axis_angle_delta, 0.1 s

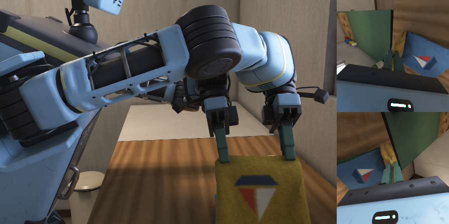R 565 -193 1000, -8 -63 -77, -9 -77 64, 6. L 430 -184 997, 5 -64 -76, 18 76 -63, 6. Base. Camera 302 -837 1262, 2 97 -24, 100 -3 -3

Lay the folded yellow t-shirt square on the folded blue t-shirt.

right position: 0.3 1.4 -1.1; rotation: 0.94 -0.06 0.34 0.2; gripper: 0.7
left position: 0.3 1.5 -1.1; rotation: 0.96 0.29 -0.01 0.9
base: 0.0 0.0 0.0
